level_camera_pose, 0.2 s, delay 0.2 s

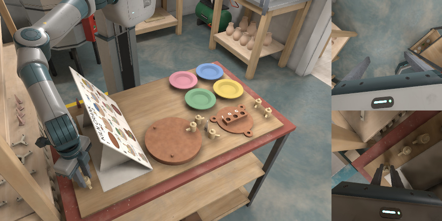R -284 757 429, 0 100 0, 28 0 96, 26. L 631 653 1604, 0 100 0, -16 0 -99, 128. Base. Camera 1640, 0 70 71, 100 1 0
R429689357500600500528500596026 L658663651500600500484500401128 B500500500

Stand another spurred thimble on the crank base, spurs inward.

R429669357500600500528500596000
